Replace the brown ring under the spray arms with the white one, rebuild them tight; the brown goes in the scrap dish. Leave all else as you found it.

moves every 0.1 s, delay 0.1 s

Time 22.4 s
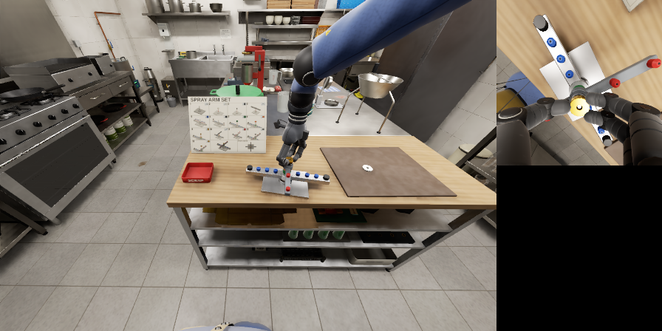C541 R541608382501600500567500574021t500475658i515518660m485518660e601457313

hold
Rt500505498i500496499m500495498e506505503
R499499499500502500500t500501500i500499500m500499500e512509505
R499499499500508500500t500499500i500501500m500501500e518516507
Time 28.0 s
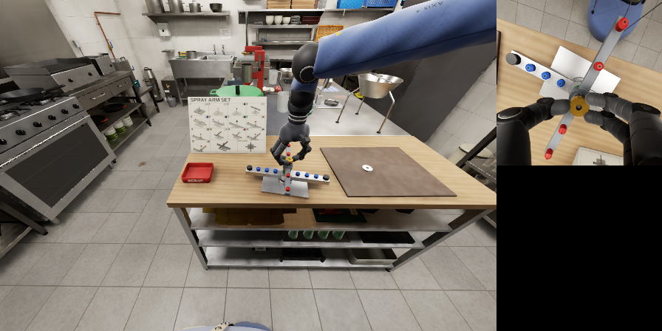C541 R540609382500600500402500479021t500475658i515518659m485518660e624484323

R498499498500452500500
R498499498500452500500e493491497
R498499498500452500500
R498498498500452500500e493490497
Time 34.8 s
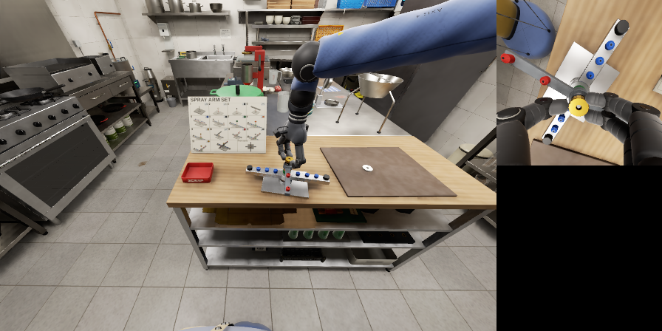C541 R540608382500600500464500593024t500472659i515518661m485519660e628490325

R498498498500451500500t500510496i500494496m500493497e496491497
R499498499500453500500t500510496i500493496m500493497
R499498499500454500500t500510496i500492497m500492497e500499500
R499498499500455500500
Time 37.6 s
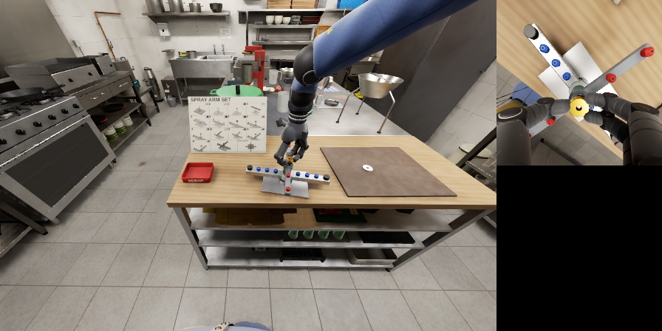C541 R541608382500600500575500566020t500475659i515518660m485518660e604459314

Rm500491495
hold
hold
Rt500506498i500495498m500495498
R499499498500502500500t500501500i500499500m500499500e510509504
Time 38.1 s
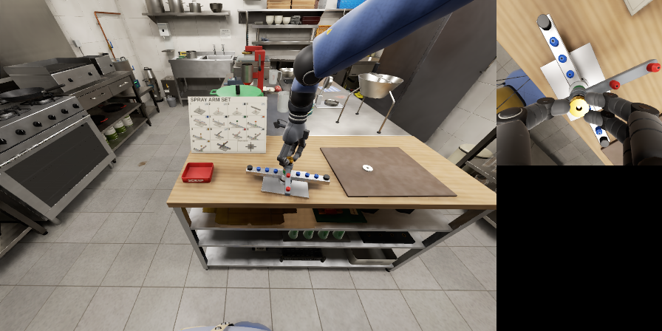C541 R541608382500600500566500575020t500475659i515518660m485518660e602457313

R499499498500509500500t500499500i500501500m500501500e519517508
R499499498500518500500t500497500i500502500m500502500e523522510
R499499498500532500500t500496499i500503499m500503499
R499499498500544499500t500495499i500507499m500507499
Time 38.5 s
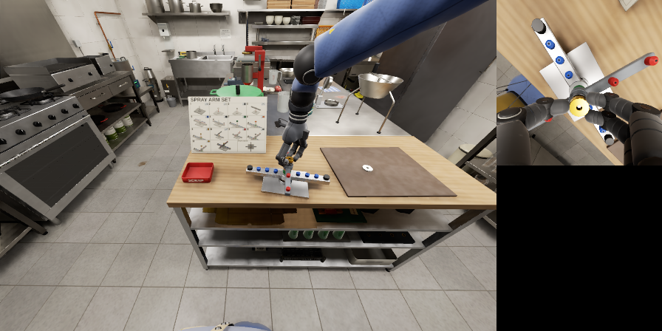C541 R541608382500600500575500566024t500473659i515520661m485520661e608462315

R499499498500550499500t500498499i500508499
R498499499500550499500t500501500i500505500m500504500e512515507
R499500499500549500500
R499499499500549500500t500502500e510513506
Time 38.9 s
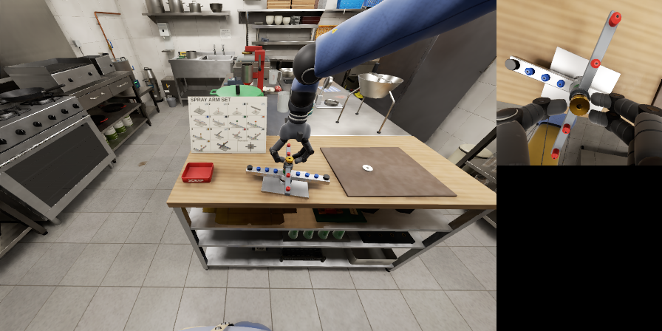C541 R540608382500600500600500503035t500470658i515527660m485526660e614469318

R499499499500548499500i500499500
R498498499500548499500
R498499499500548500500e509513505
R499499499500549500500
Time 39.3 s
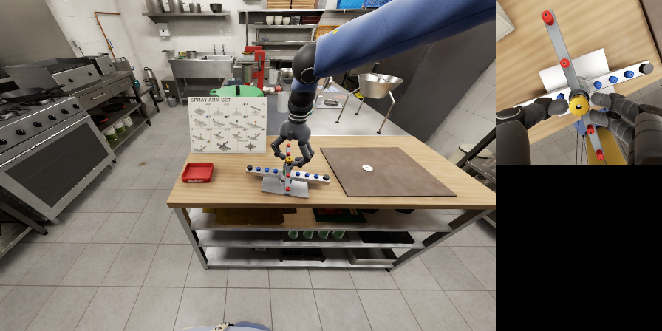C541 R540608382500600500582500443033t500472658i515527660m485527660e618474320

R499498499500547499500
R498499499500548499500e506513506
R498499499500547499500
R499499499500547499500e507512504
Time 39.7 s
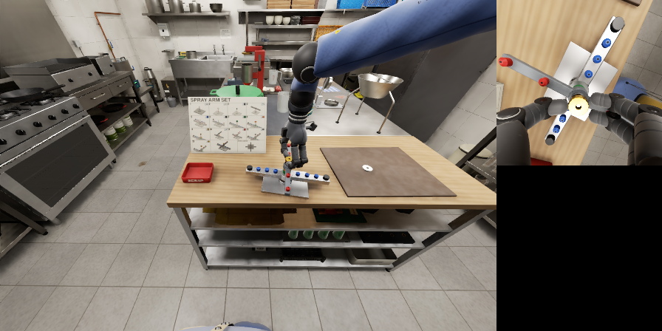C541 R540608382500600500514500401032t500472658i515526660m485527660e621479322

R499499499500548500500
R499499499500548500500e507512505
R498498500500547500500
R498499500500548499500
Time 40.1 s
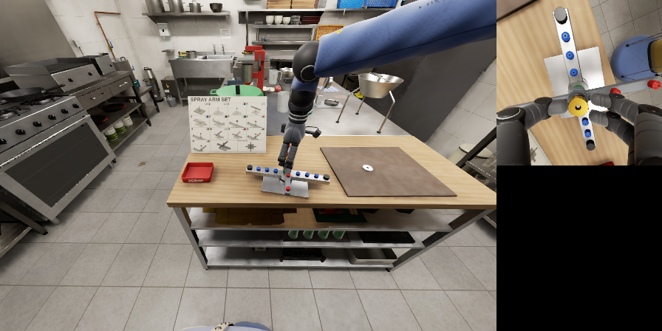C541 R540608382500600500453500412033t500472658i515526660m485527660e625483323

R499500499500548499500e505512504
R499499499500548499500
R498498499500548500500t500501500e505511503
R499499500500547500500
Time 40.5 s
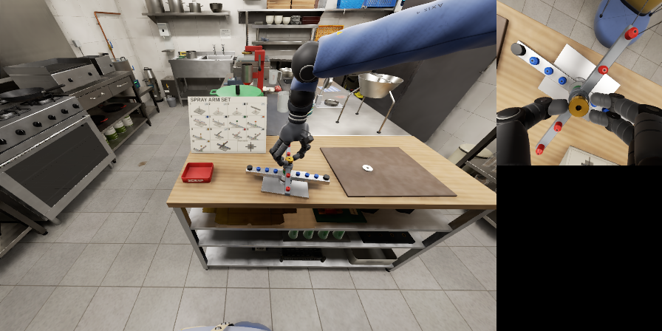C541 R540608382500600500404500473032t500472658i515526660m485527660e626488325

R499498500501547500500e505511503
R499499499500548499500
R499499499500548499500e504510504
R499499499500548500500
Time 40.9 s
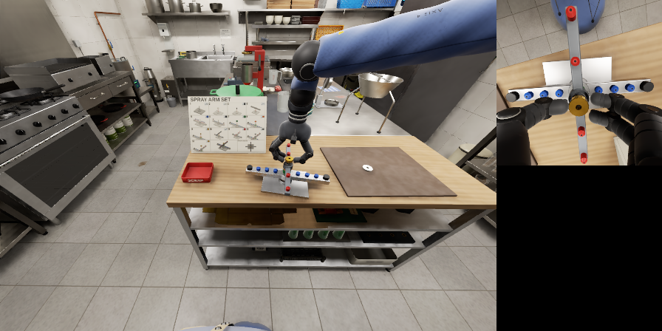C541 R540608382500600500410500543032t500472659i515526660m485527660e628492326

R499498499500548500500e505510503
R499499499500548500500
R499499499500547500500e504510503
R499499499500540500500
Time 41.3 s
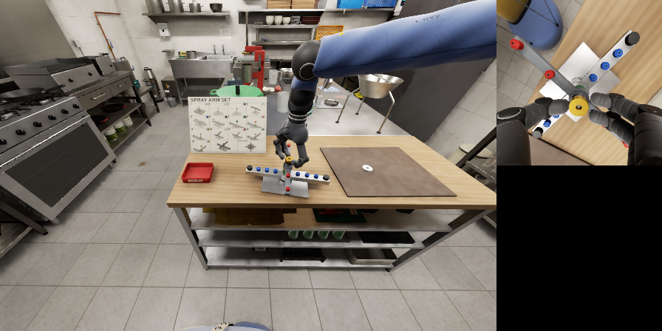C541 R540608382500600500461500592032t500472659i515526660m485527660e630496327

R499499499500522499500
hold
R498499499
hold
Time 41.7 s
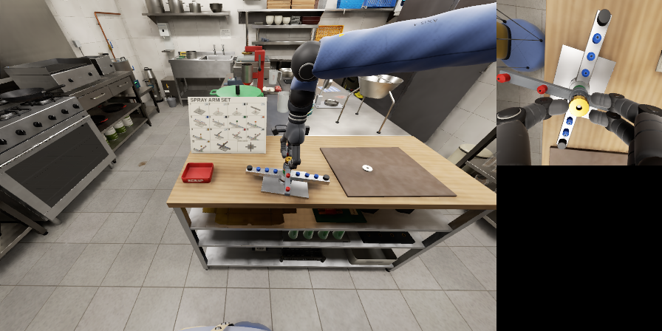C541 R540608382500600500497500600032t500472659i515526660m485527660e630498328

Rt500505500i500495500m500495500
Re500495497
R499498499500499500500t500499500i500495500m500495500e498491496
R499498500500498500500i500495500m500495500e497488495
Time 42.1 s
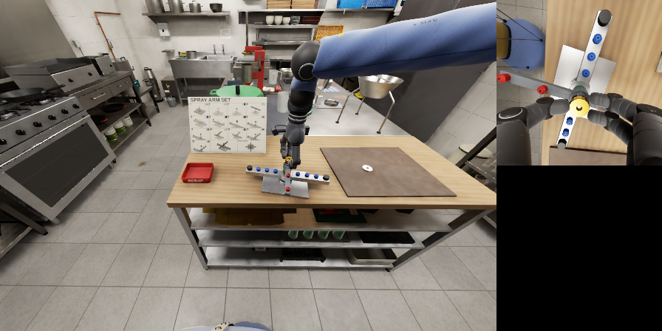C541 R540608382500600500497500600026t500474659i515523660m485523660e630497328

R499498500500496500500i500495500m500495500e497490496
R499499499500490500500i500495500m500495500e499495498
R499499499501480500500t500502500i500499500m500499500
R498499499500467500500t500506498i500497498m500498498e499495498
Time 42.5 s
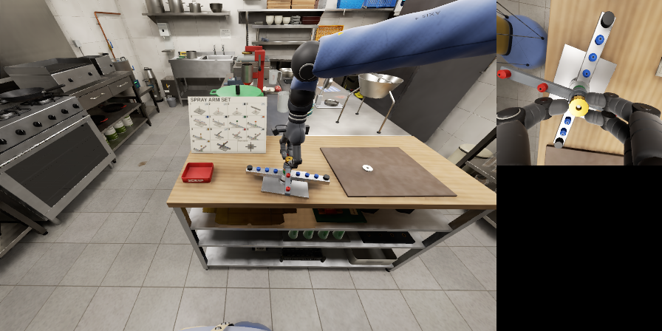C541 R540608382500600500489500599024t500472659i515518660m485519660e628492326

R498499498500457500500t500509496i500495497m500495497
R498498499500452500500t500510496i500492496m500494497e497492497
R499498499500452500500m500494497
R498498499500454500500t500510496i500491496m500492497e496491497
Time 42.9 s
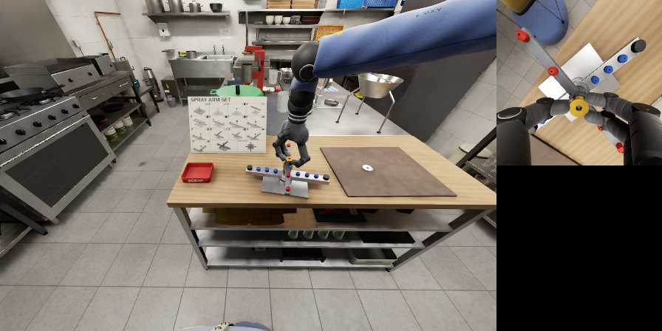C541 R540608382500600500435500576021t500475658i515518660m485518659e627489325

R498498499500455500500i500492497
R498498499500455500500
R498498499500454500500m500493497
R498498499500453500500
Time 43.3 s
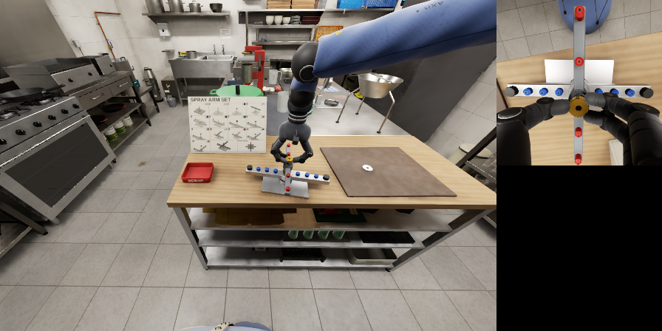C541 R540608382500600500403500526021t500475659i515518660m485518659e625486324

R498498499500453500500
R498498499500452500500
R498498499500452500500e495491497
R498498499500451500500
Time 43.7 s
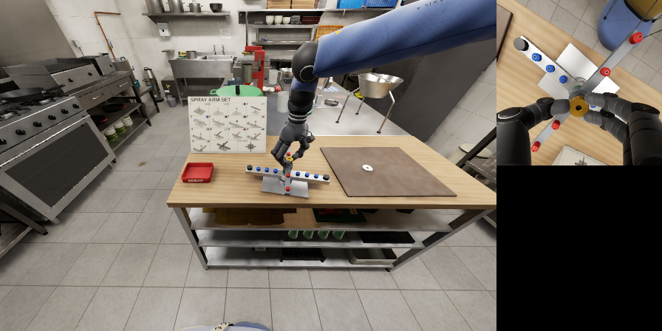C541 R540608382500600500414500449021t500475659i515518660m485517660e624483323

R498498499500452500500e494490497
R498498499500453500500
R498498499500452500500e494490496
R498498498500451500500
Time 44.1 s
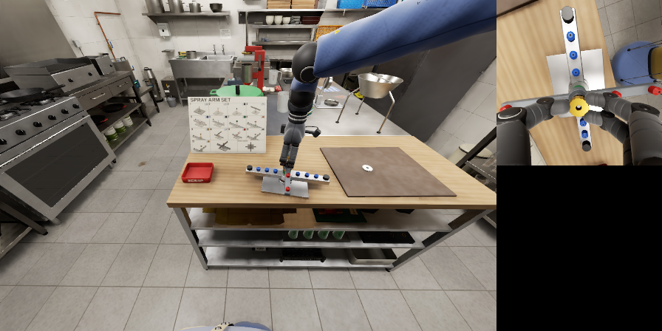C541 R540608382500600500469500405021t500475659i515518660m485517660e621478322

R498498498500452500500e493490496
R498499499500452500500
R498498498500452500500e492490497
R498498498500452500500
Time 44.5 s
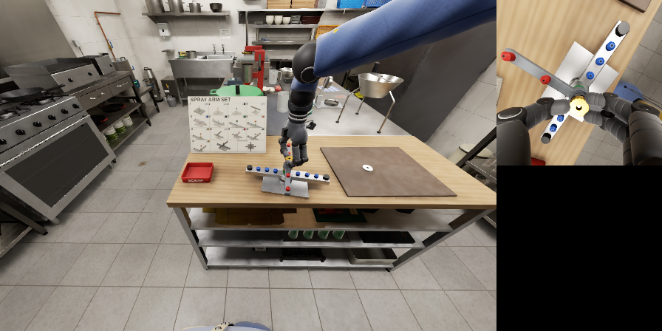C541 R540608382500600500539500408021t500475659i515518660m485518660e617473320

R498499498500452500500e492489496
R498499498500451501500
R498498498500451500500e491489496
R499498498500451500500
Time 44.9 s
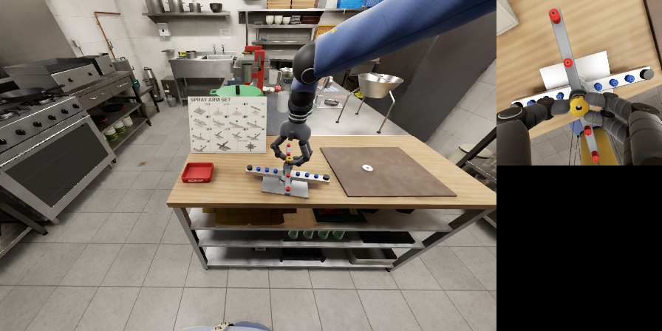C541 R540608382500600500591500457020t500475659i515518660m485518660e614468318

R498497498500449500500e488488495
R499497498500450500500
R499496498500450501500e488488495
R499496498500449501500e488488495
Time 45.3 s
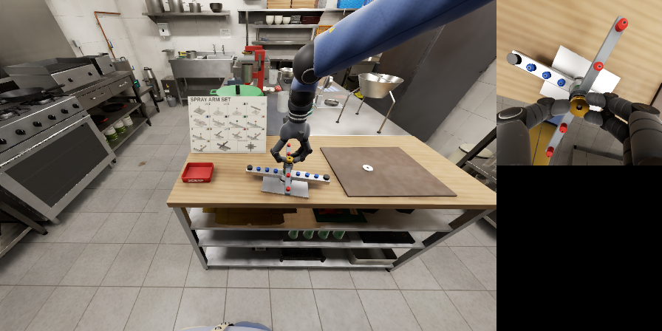C541 R540607382500600500598500521021t500475659i515518660m485518660e608463315

R499497499500461500500
R499498499500482500500
R499499499500495500500
Rt500508496i500492496m500494497
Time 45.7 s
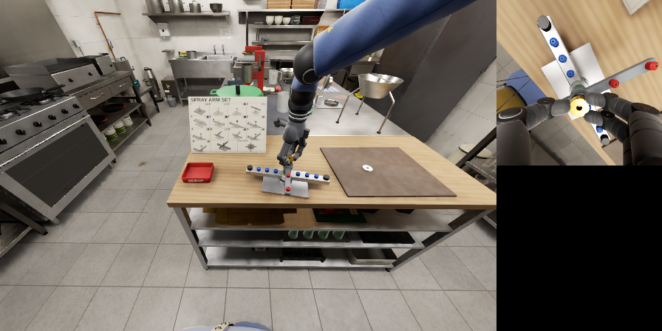C541 R541607382500600500566500575020t500475659i515518660m485518660e604459314

Rt500506497i500493497m500495498
R499494499e506503500
R499486499e514506499
R502480498t500507497e522509497
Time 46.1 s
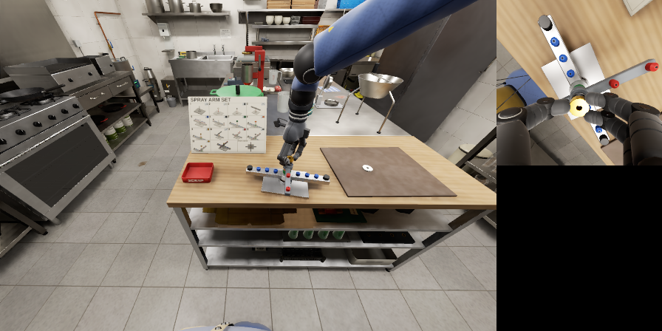C541 R541606382500600500566500575021t500475659i515518660m485518660e605459313

R508479497e526510495
R516485497500504500500e532516496
R523493497500510500500t500508496i500493496m500494497e540527500
R532501496500514499500t500509496i500492496m500493497e548536500
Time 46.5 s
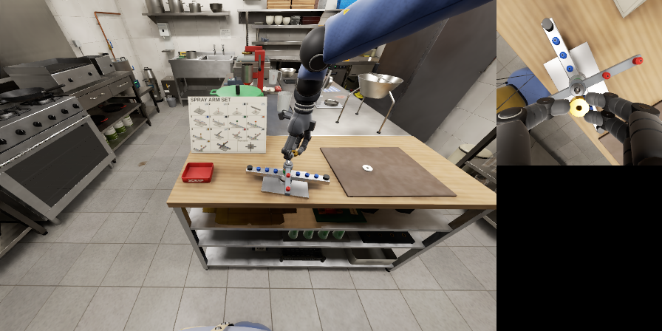C541 R545599382500600500568500574021t500475659i515518660m485518660e616463311

R542506494500515499500e547533493
R546507493500515500500t500510496e548534489
R546507493500514499500e542529486
R542508494500514499500e532521486
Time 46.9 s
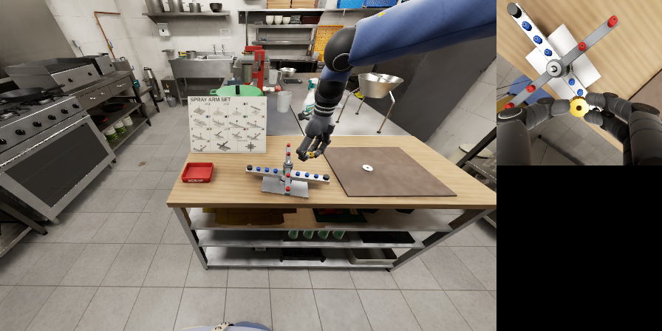C541 R562601379499600501582500558021t500475659i515518660m485518660e637477307

R535507496500515499500e524514486
R536507495500516499500e524513484
R543509494500517499500e527516481
R549511494500517499500e529518478
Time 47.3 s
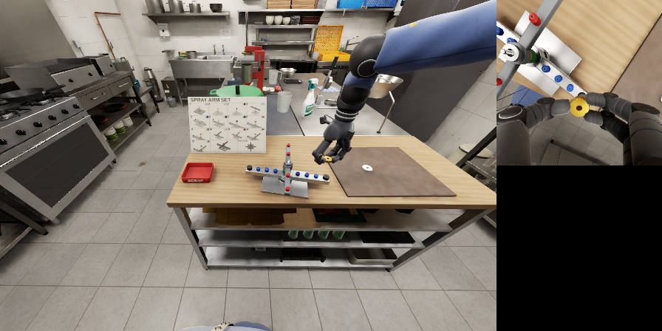C541 R577604378499600500591500541020t500475659i515518660m485518660e649484300

R551512493500518500500e529519476
R550512493500518500500e528520476
R550511493500517499500e525519477
R543510494500516499500e521518480
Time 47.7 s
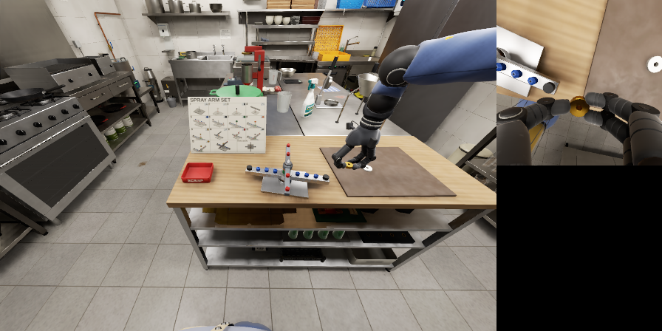C541 R601611374499600500599501512020t500475659i515518660m485518660e662492289

R535508495500516499500e516515484
R528509496500513499500
R523513496500509499500
R518521497500505499500
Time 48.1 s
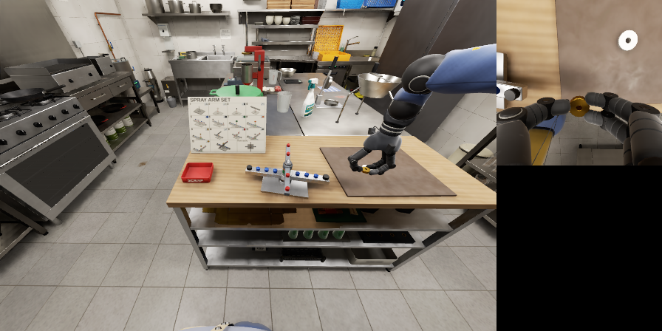C541 R618615372499600500599501489020t500475659i515518660m485518660e669498281

R512532498
R506536499
R502534499e509530507
R499525499e509529505
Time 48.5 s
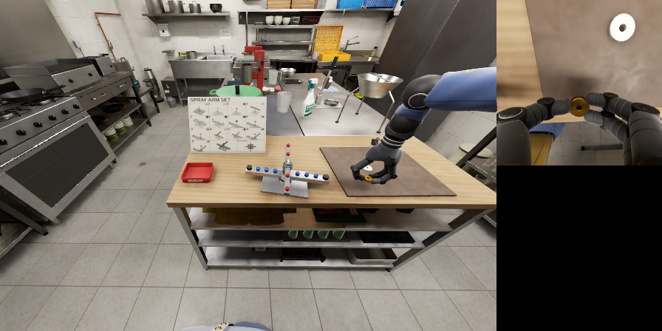C541 R624628372500600500599500485020t500475659i515518660m485518660e672506282

R499516498e507522502
R498507499e505513500
R498502499501501500500
hold
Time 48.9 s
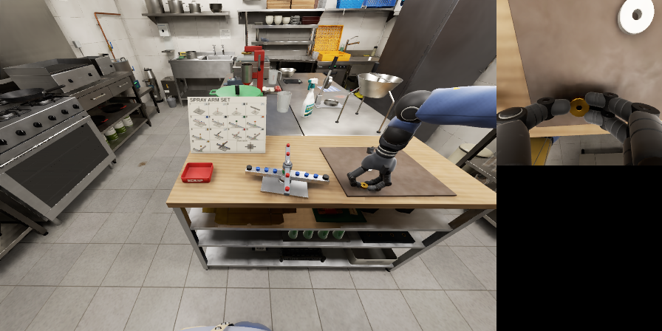C541 R624637371500600500599500485020t500475659i515518660m485518660e675515283

hold
Rt500507496i500494497m500494497
Rt500502499i500498499m500498499
Rt500499500i500501500m500501500
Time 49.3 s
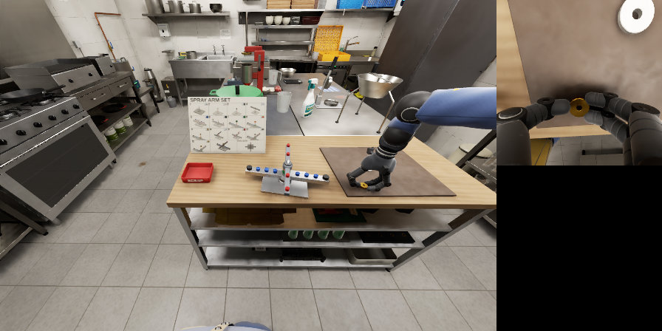C541 R624638372500600500599500484021t500475658i515518660m485518660e675515283

R499497499t500498500i500502500m500502500
R499491499t500497500i500503500m500503500
R499482499t500496500i500504500m500504500
R499468499t500489501i500513500m500513500
